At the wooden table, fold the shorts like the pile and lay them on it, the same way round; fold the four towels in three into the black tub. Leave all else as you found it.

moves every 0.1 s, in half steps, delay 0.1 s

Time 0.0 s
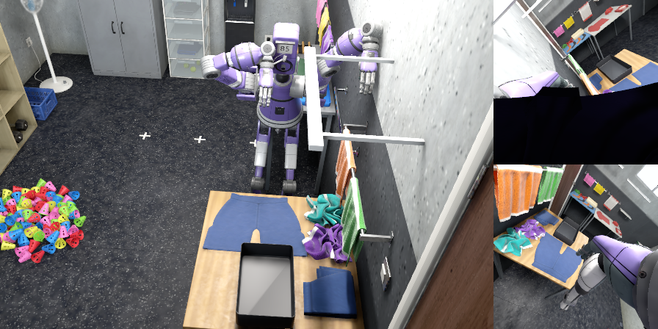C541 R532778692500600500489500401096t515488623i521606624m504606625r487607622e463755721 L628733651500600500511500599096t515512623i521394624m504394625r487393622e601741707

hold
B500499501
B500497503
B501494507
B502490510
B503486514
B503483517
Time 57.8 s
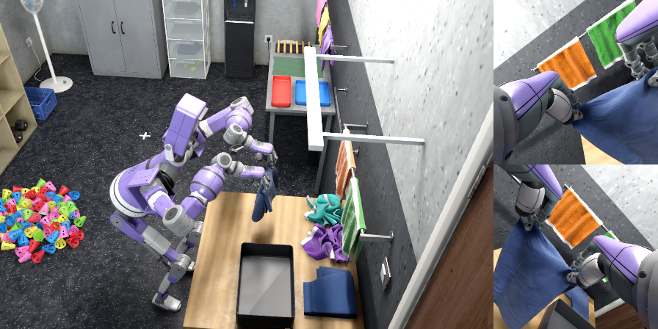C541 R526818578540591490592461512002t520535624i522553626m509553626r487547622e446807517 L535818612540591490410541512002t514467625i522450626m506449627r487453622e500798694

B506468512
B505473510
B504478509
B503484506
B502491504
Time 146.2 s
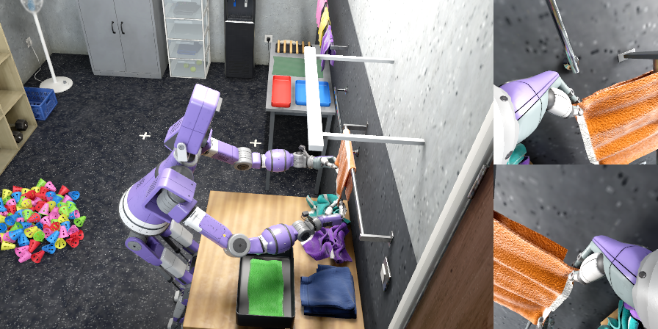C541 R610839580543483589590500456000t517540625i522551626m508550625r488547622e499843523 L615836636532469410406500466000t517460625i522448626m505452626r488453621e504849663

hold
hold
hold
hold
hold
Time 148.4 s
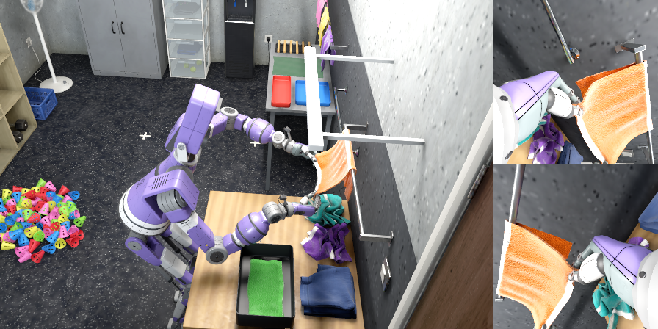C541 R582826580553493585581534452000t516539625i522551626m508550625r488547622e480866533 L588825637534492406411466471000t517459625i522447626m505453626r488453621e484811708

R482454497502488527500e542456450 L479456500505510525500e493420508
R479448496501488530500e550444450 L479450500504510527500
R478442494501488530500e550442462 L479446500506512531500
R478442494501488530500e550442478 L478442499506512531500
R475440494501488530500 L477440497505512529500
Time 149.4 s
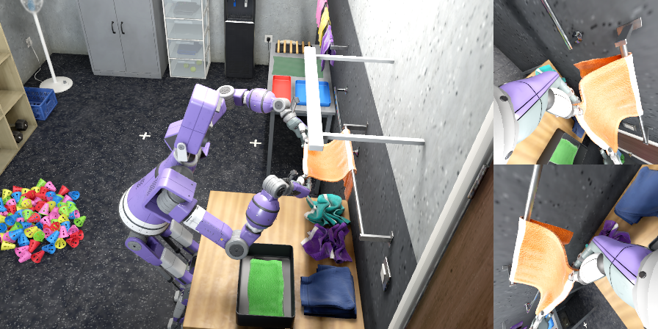C541 R568798577533512593561573469000t516540625i522551626m508550625r488547622e503836522 L575798637513512402434427482000t517459625i522447626m505453626r488453621e483787708

R458442495499492519500e517430462 L456442496503508517500
R454440492500494516500e509426453 L453440495504508514500
R451440492500494516500e505426453 L449442495504506514500e497486499
R448440491499492514500e500426456 L449440495502506515500e501492497
R449442493501492513500e494426457 L450442497502506515500e504496495
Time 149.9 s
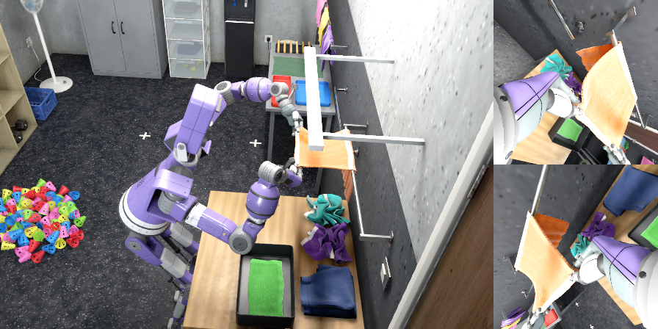C541 R556782576526517595550582472000t516540625i522551626m508550625r488547622e505817511 L562782636505517402445418483000t517459625i522447626m505453626r488453621e481783708

R454448492501494513500e489432462 L454446497503506512500e506492494
R461456493502496511500e488442468 L461458497502506511500e506492494
R472468496500496507500e489456474 L471470498502504508500e507496496
R487484498500498504500e495476487 L486484499500502504500
hold
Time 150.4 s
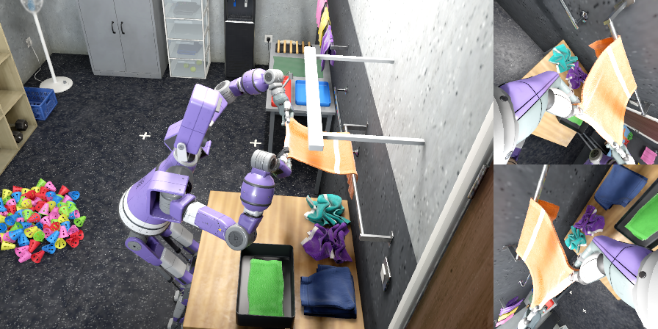C541 R546771574520519596544586474000t516540625i522551626m508550625r488547622e503804504 L552771635500519402452414484000t517458625i522447626m505453625r488453621e483781707

hold
hold
hold
B498501500
B489503500
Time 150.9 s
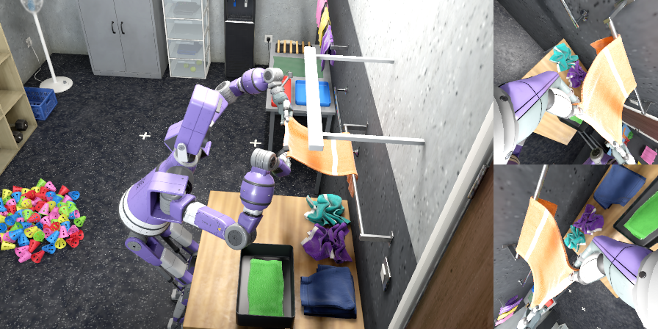C541 R546771574520518596543587475000t516540625i522551626m508550625r488547622e503804504 L552771635499518402452414484000t517458625i522447626m505453625r488453621e483782707

B475507500
B461512500
B451515500
B445517500
B443517500
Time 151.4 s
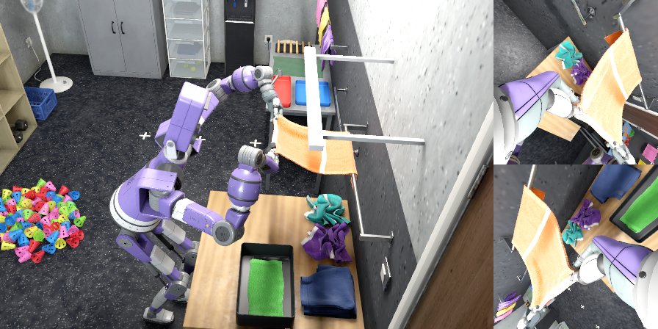C541 R528771581520518596543587475000t516540625i522551626m508550625r488547622e482804512 L534771642499518402452414484000t517458625i522447626m505453625r488453621e462782715

B447516500
B453514500
B464511500
B476507500
hold
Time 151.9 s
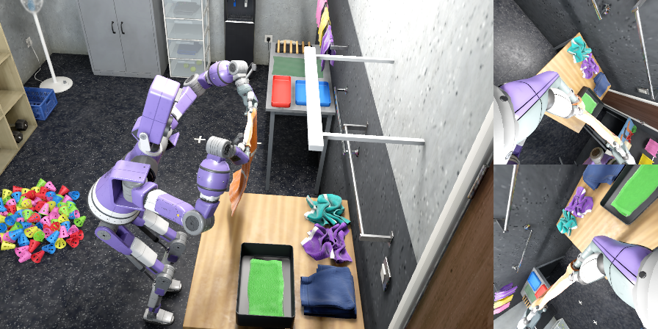C541 R504770591520518596544586475000t516540625i522551626m508550625r488547622e461804521 L509770652499518402452414484000t517458625i522447626m505453625r488453621e441782723

hold
hold
hold
hold
hold
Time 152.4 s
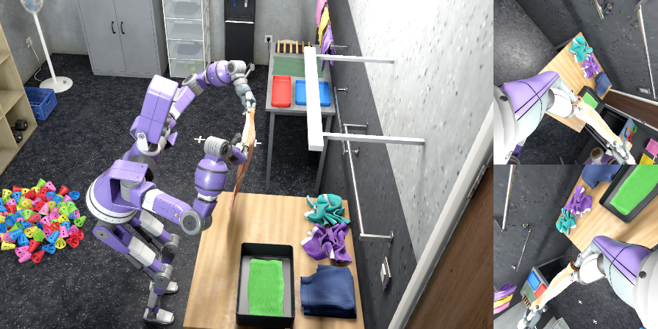C541 R504771591520518596543587475000t516540625i522551626m508550625r488547622e461804520 L510771652499518402452414484000t517458625i522447626m505453625r488453621e441782723

hold
hold
hold
hold
hold
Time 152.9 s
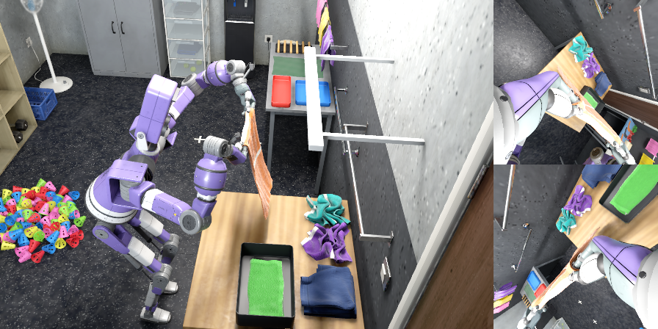C541 R504771591520518596543587475000t516540625i522551626m508550625r488547622e461804520 L509771652499518402452414484000t517458625i522447626m505453625r488453621e441782723

hold
hold
L500500500
hold
hold
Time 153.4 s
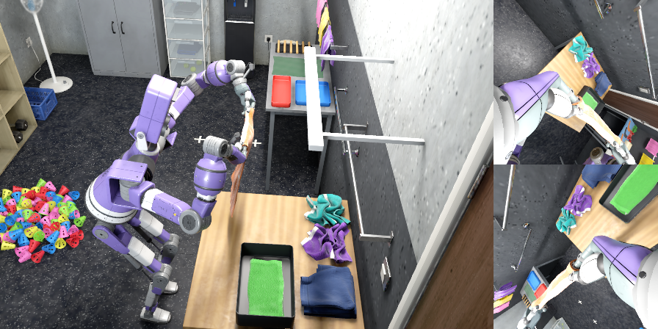C541 R504771591520518596543587475000t516540625i522551626m508550625r488547622e461804521 L509771652499518402452414484000t517458625i522447626m505453625r488453621e441782723

hold
hold
R485502497501500502500e492498486 L484502500499500503500
R466504497502498503500e480496470 L467504499498502504500
R449506495505498504500e472498461 L450506497496502505500
